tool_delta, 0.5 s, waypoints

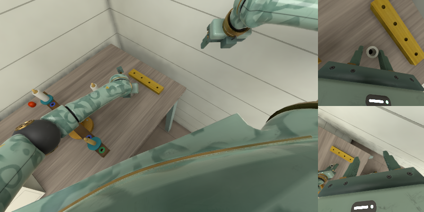R 204 321 427, -3 86 50, 100 1 5, 68. L -158 598 413, -3 87 50, 100 1 4, 44. Base. Camera 638, 0 89 47, 100 0 0

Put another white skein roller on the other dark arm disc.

R500500500500499500500 L500500500500500499473 B500499501
